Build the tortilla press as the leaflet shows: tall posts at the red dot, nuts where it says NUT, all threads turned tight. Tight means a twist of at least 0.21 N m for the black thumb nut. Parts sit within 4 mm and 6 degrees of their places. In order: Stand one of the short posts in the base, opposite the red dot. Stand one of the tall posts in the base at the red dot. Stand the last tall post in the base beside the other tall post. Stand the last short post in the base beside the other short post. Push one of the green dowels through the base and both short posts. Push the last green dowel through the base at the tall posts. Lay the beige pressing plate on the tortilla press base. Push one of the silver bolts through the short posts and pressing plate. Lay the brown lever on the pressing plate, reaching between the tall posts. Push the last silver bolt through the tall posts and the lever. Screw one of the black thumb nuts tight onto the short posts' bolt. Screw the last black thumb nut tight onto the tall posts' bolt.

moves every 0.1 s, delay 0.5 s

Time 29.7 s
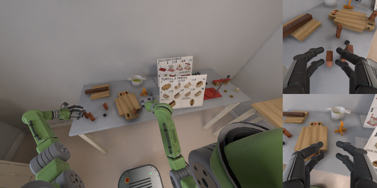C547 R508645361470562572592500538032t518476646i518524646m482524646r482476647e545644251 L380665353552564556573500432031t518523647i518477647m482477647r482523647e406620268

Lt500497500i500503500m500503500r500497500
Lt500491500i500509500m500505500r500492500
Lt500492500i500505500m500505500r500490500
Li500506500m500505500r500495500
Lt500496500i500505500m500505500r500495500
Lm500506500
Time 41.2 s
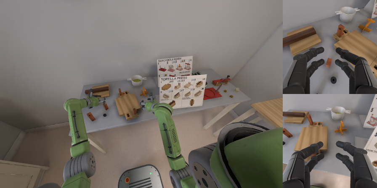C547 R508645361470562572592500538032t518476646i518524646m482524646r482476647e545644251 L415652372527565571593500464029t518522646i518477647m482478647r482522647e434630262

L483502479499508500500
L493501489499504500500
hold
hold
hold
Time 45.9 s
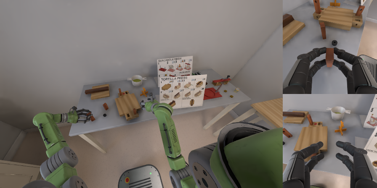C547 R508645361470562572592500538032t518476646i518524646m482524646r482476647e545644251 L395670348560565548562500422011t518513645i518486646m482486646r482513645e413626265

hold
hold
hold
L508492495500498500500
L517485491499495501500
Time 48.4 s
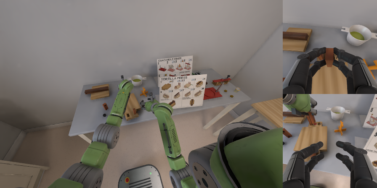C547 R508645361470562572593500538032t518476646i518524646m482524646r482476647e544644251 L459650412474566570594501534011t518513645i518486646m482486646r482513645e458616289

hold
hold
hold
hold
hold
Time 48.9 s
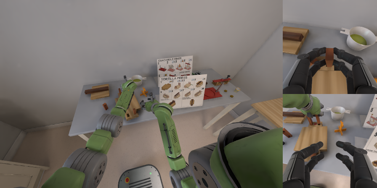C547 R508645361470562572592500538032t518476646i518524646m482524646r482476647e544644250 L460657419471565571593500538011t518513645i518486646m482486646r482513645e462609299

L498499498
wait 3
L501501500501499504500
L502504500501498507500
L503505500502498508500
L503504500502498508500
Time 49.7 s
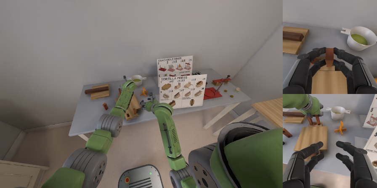C547 R508645361470562572592500538032t518476646i518524646m482524646r482476647e544644250 L460657419471565571593500538011t518513645i518486646m482486646r482513645e462609299

L502504499
L501502499
L499503498
L499503498
L500502498
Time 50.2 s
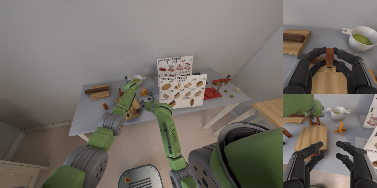C547 R508645361470562572592500538032t518476646i518524646m482524646r482476647e544644250 L460659420465561571591507540011t518513645i518486646m482486646r482513645e464609301

L501500498
hold
L501500497
L499501498500500497500
L496503499499500494500t500471483i500543470m500543470r500460473
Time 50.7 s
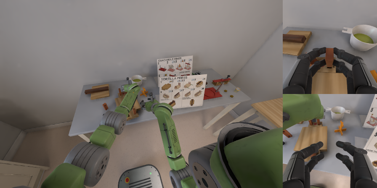C547 R508645361470562572592500538032t518476646i518524646m482524646r482476647e544644250 L461661420461559571591510541011t518513645i518486646m482486646r482513645e466608302

L493504499499500492500
L493504500499500493500
L495501500500500495500
hold
hold
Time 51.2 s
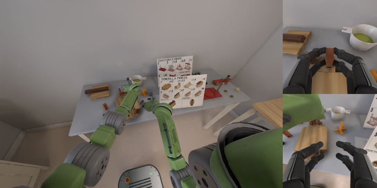C547 R508645361470562572592500538032t518476646i518524646m482524646r482476647e544644251 L462661420462559571591509541011t518513645i518486646m482486646r482513645e466608302

hold
L500504499
L500509499
L500513498
L500510499
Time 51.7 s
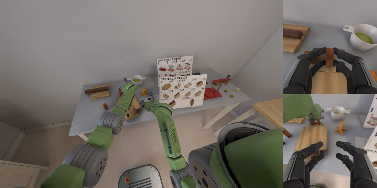C547 R508645361470562572592500538032t518476646i518524646m482524646r482476647e544644251 L459663420468564570591501541011t518513645i518486646m482486646r482513645e463609302

L499506499
hold
L499500498
hold
hold
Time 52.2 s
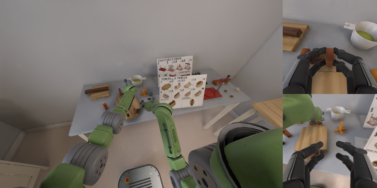C547 R508645361470562572592500538032t518476646i518524646m482524646r482476647e544644251 L459667420468564570591501541011t518513645i518486646m482486646r482513645e463608302

Lt500478489i500534480m500535480r500468482
Lt500492497i500513495m500513495r500488496
Lt500501500i500500501m500500501r500500501
Lt500501500i500499500m500499500r500501500
Lt500501500i500499500m500499500r500501500
Lt500502499i500498499m500499499r500502499
Lt500505500i500495500m500495500r500506500
Lt500507500i500494500m500494500r500507500
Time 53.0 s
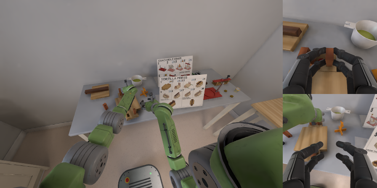C547 R508645361470562572592500538032t518476646i518524646m482524646r482476647e544644251 L459668420468564570591501541012t518513645i518486646m482485646r482513646e463608303

Lt500505501m500495500
Li500498500m500498500
hold
hold
hold
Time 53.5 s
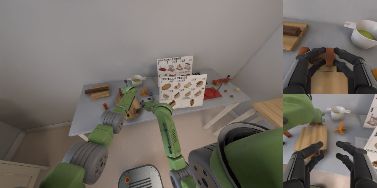C547 R508645361470562572592500538032t518476646i518524646m482524646r482476647e544644250 L459669420468564570591501541019t518517645i518482646m482482646r482517646e463609303

hold
L500497498
L500489497
L501480495
L502470493
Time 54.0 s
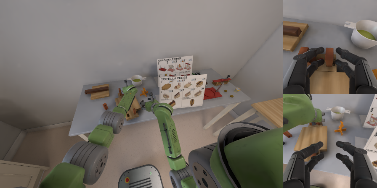C547 R508645361470562572592500538032t518476646i518524646m482524646r482476647e544644250 L459668420468563570591501541029t518522646i518478647m482478646r482522646e463609303

L501465491
L496463488500502500500
L489465483500505500500
L478470476500510500500
L467477469499517500500
L456487461499525500500
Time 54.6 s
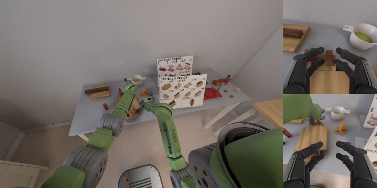C547 R508645361470562572592500538032t518476646i518524646m482524646r482476647e544644250 L460661418468563570591501541029t518522646i518478647m482478646r482522646e463610299

L449492455500531500500
L446498452500535499500
L447501452500537499500
L449510454500536500500
Re500499501 L452518458500533500500e465503495
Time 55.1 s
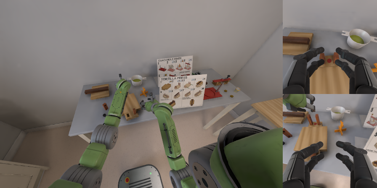C547 R508645361470562572592500538032t518476646i518524646m482524646r482476647e544644250 L452645409479564574596501527029t518522646i518478646m482478646r482522646e455617286

L459526464499527499500
L467530471499521499500
L478528480500513500500
L488520488500507500500
L496511494
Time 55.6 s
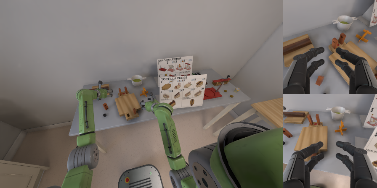C547 R508645361470562572592500538032t518476646i518524646m482524646r482476647e545644251 L428645385525564573594501467029t518522646i518478646m482478646r482522646e436624269

L499503497
hold
hold
hold
hold
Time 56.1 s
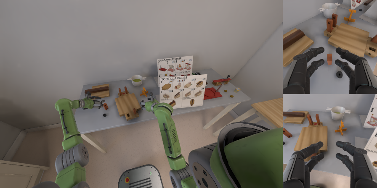C547 R508645361470562572592500538032t518476646i518524646m482524646r482476647e545644251 L414658372547564561578500438029t518522646i518478646m482478646r482522646e425625268

L501499500
L502499500
hold
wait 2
L503505502500498500500t500501500i500499500m500499500
L506512505500495500500
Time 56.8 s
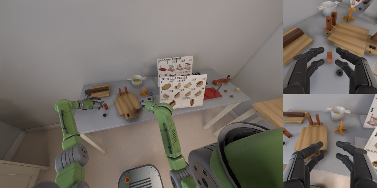C547 R508645361470562572592500538032t518476646i518524646m482524646r482476647e545644251 L413659371548564560578500438029t518522646i518478646m482478646r482522646e425625268

L507520506500494500500
L506523506500495500500
L505524504
L502522502
L501518500
L501514500
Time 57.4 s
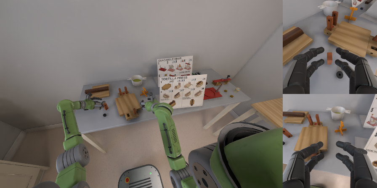C547 R508645361470562572592500538032t518476646i518524646m482524646r482476647e545644251 L415661373546564561580500440030t518523646i518477647m482477646r482522646e426627268

L501508499
hold
hold
hold
Lt500495500i500505500m500505500r500496500
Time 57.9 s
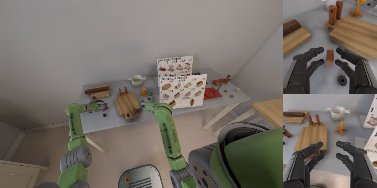C547 R508645361470562572592500538032t518476646i518524646m482524646r482476647e545644251 L416673375543564563583500444030t518523646i518477647m482477646r482522646e427630268

Lt500490500i500511500m500511500r500490500
Lt500496499i500506498m500506498r500495499
Lt500486495i500521492m500521492r500479492
Lt500499500i500502500m500501500r500499500
Lt500487496i500517494m500517494r500482494
Lt500476488i500532482m500533482r500467482
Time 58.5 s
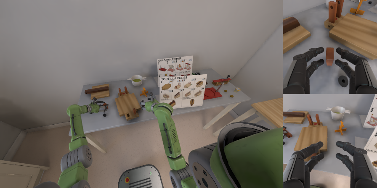C547 R508645361470562572592500538032t518476646i518524646m482524646r482476647e545644251 L416675375543564563583500444029t518522646i518477647m482477646r482522646e427630268

Lt500469481i500542471m500542471r500458471
L501495500t500470482r500459472
L501488500t500471483m500541472r500460473
L501482499
L501481499
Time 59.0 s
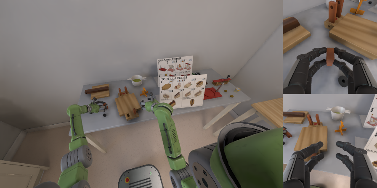C547 R508645361470562572592500538032t518476646i518524646m482524646r482476647e545644251 L416675375543564563583500444014t518515646i518485646m482485646r482515646e427630268

L500486499
L500492499
hold
hold
hold
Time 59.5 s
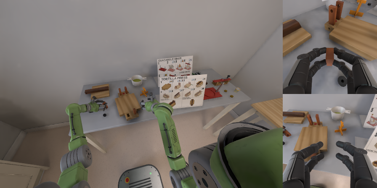C547 R508645361470562572592500538032t518476646i518524646m482524646r482476647e545644251 L417671375543564563583500444011t518513645i518486645m482486645r482513645e427629268

R509496498 L495498491500498500500
R518492498 L488497481499496501500
R530487497 L480496467499493501500
R539483496 L473495457498490501500
R548480496 L468495449498488500500
R554478496e498496512 L464494445498488501500
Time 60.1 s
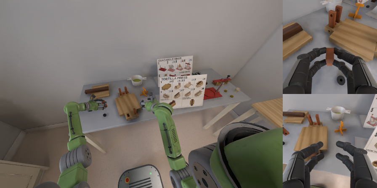C547 R508645361470562572592500538032t518476646i518524646m482524646r482476647e545644251 L416668375543564563583500444011t518513645i518486645m482486645r482513645e427629268

R557476497e501496519 L463494444498488501500
R557476497 L462494444498487501500e511504473
R557477497 L462495444498487500500
R558477497 L462495443498487500500
R558476496 L463494442499487500500
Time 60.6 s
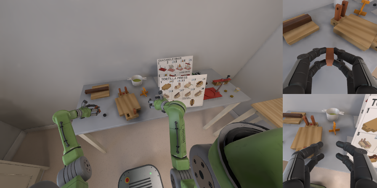C547 R527637360470562572592501538032t518476646i518524646m482524646r482476647e544642252 L402666355531566568591499459011t518513645i518486645m482486645r482513645e432632251

R556476496 L462494442499486501500
R549479496 L462494443499486501500
R542482497 L462494443500487501500
R530487498 L462494443500487501500
R519491498 L461495443500486500500
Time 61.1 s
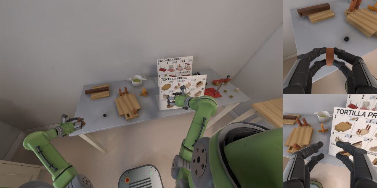C547 R557625358470562572592500539032t518476646i518524646m482524646r482476647e550637264 L382664325514569571598499481011t518513645i518486645m482486645r482513645e437634239

R509496498 L460495442501486500500
R503498499 L460495442501487501500
L461494442501487501500
L462495443502487501500
L465495448502487501500
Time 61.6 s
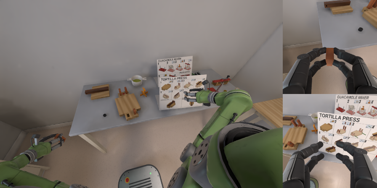C547 R578617357470562572592500539032t518476646i518524646m482524646r482476647e558630271 L363661299498568573600501502011t518513645i518486645m482486645r482513645e438633235

L470495455502489500500
L477496466501492500500
L485498477500494501500
L493499488500497501500
hold
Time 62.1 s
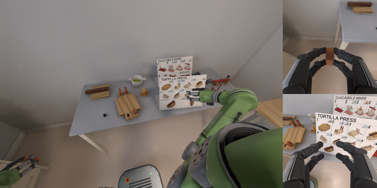C547 R580616357470562572592500538032t518476646i518524646m482524646r482476647e560629271 L343658269480566572597500526011t518513645i518486645m482486645r482513645e431631231

hold
L500499500
hold
B501497500
B504492500
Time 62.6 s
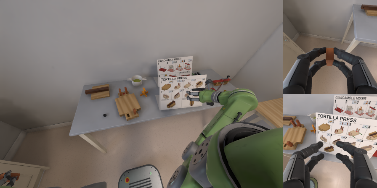C547 R580616357470562572592500538032t518476646i518524646m482524646r482476647e560629271 L332657254471564571592500538011t518513645i518486645m482486645r482513645e424629228

B507485500
B509478500
B511472500
B514467501
B516462501
B518456500
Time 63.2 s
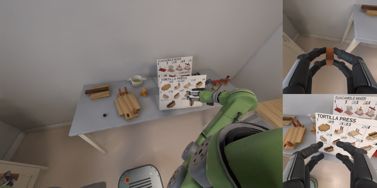C547 R581615357470562572592500538032t518476646i518524646m482524646r482476647e561629272 L332657254471564571592500538011t518513645i518486645m482486645r482513645e425629228

B520451500
B522447501
B524443501
B525440500
B526437500
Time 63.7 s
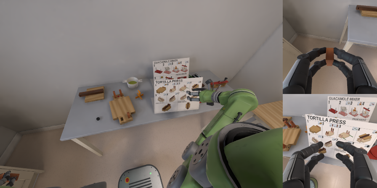C547 R581616357470562572592500538032t518476646i518524646m482524646r482476647e560629272 L332657254471564571592500538011t518513645i518486645m482486645r482513645e424629228

R501500500 B527435501
B529433501
B529432501
B529431501
B529430501
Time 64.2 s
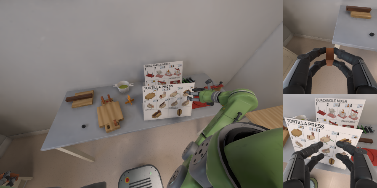C547 R581616357470562572592500538032t518476646i518524646m482524646r482476647e561629272 L332657254471564571592500538011t518513645i518486645m482486645r482513645e425629228

B529430500
B528432500
B527434501
B527436501
B526440501
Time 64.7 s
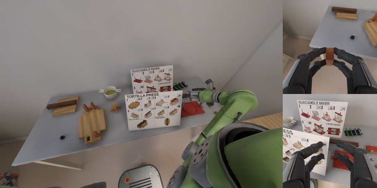C547 R580616357470562572592500538032t518476646i518524646m482524646r482476647e564629274 L332657254471564571592500538011t518513645i518486645m482486645r482513645e428629230

B524443500
B522446500
B520450500
B519455501
B517460501
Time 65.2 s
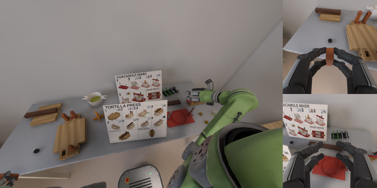C547 R580616357470562572592500538032t518476646i518524646m482524646r482476647e560629271 L332657254470564571592500538011t518513645i518486645m482486645r482513645e424629227

B514466501
B512471500
B510477500
B507483500
B504490500
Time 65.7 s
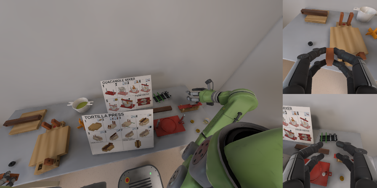C547 R580616357470562572592500538032t518476646i518524646m482524646r482476647e559629271 L332657254470564571592501538011t518513645i518486645m482486645r482513645e423629227

hold
hold
hold
hold
hold
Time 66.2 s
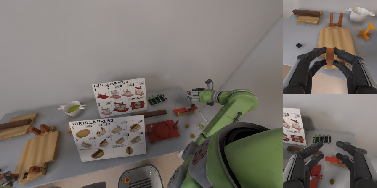C547 R580616357470562572592500538032t518476646i518524646m482524646r482476647e559629271 L332656254470564571592501538011t518513645i518486645m482486645r482513645e423629227

hold
L499504504
L495511507
L496517505
L498518501
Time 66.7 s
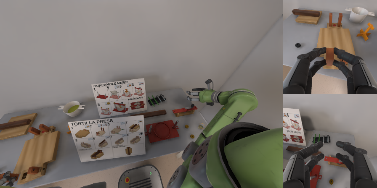C547 R580615357470562572592500538032t518476646i518524646m482524646r482476647e561629272 L332657254471564571592500538011t518513645i518486645m482486645r482513645e425629228

L500512499
hold
hold
hold
L500502499502501498500
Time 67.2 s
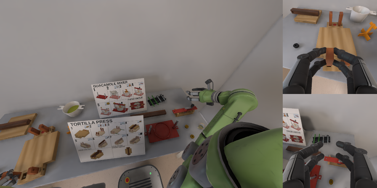C547 R580616357470562572592500538032t518476646i518524646m482524646r482476647e560629271 L330661256471564571592500538011t518513645i518486645m482486645r482513645e423630228

L498504499505501496500
L497505498506501495500
L497505498505501495500
L499504499503500497500
L501504499
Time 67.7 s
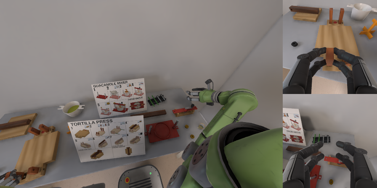C547 R580616357470562572592500538032t518476646i518524646m482524646r482476647e560629271 L330664256471564571592500538011t518513645i518486645m482486645r482513645e424631228

L501503499
L501503499
L500502499
L500501498
L499500497
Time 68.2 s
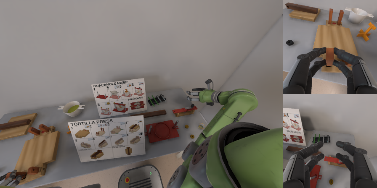C547 R580616357470562572592500538032t518476646i518524646m482524646r482476647e560629271 L330667256476560576593490536011t518513645i518486645m482486645r482513645e419631226

hold
L501501500498500502500
L503503502495500504500
L504504503494500505500
L503503503494500504500
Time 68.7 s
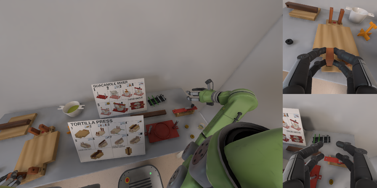C547 R580616357470562572592500538032t518476646i518524646m482524646r482476647e560629271 L329668255476560576593490537011t518513645i518486645m482486645r482513645e419631226

L502502502496500503500
hold
hold
hold
L501504499
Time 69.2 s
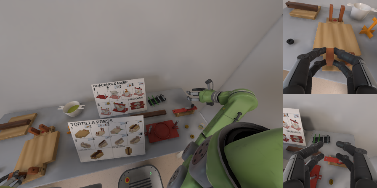C547 R580616357470562572592500538032t518476646i518524646m482524646r482476647e560629271 L330670256473563573593497537011t518513645i518486645m482486645r482513645e421632227

L501510499
L501513499
L500511499
L500507499
hold
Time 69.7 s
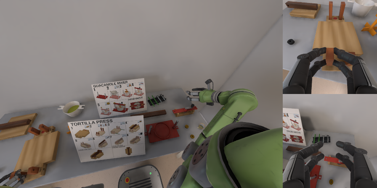C547 R580616357470562572592500538032t518476646i518524646m482524646r482476647e560629271 L330670256472565570593500537011t518513645i518486645m482486645r482513645e423633228

L501501500
hold
R499500500500499499500t500502500i500498500m500498500r500503500 Lt500478489i500533481m500533481r500468482
R497503502500496495500t500505500i500495500m500495500r500505500 Lt500492497i500513495m500512495r500488495
R494507505500493490500 Lt500501500i500500501m500500501r500500501
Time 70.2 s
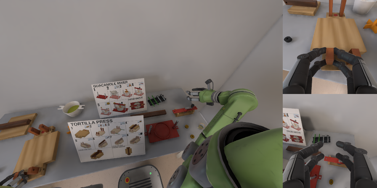C547 R580616357470562572592500538032t518476646i518524646m482524646r482476647e560629271 L330675256472565571593500537011t518513645i518486645m482486645r482513645e423634228

R490512508501487484500t500505500i500495500m500495500r500505500 Lt500501500i500499500m500499500r500501500
R486516511501481478500t500503499i500496499m500496499r500505499 Lt500501500i500499500m500499500r500501500
R483519514501476474500t500513496i500481493m500481493r500519493 Lt500502499i500498499m500499499r500502499
R481521516500474472500t500503499i500496499m500496499r500504499 L501499500t500505500i500496500m500496500r500505500
R480522516500472472500t500511496i500484494m500484494r500515494 L501490498t500507500i500494500m500494500r500506500
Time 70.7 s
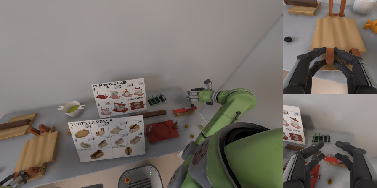C547 R579617358470564571591496542027t518479646i518521646m482521646r482479647e560629272 L330675256471565571593500537013t518514645i518486646m482486646r482514645e423634228

R481522515499471473500t500494503i500509504m500509504r500491504 L502480496t500505501r500505501
R482522515499470475500i500508503m500508503 L503471494
R482522515499469476500 L503466493
R481522515498467477500 L502469493m500500501
R481522515497467478500t500499500 L502477495
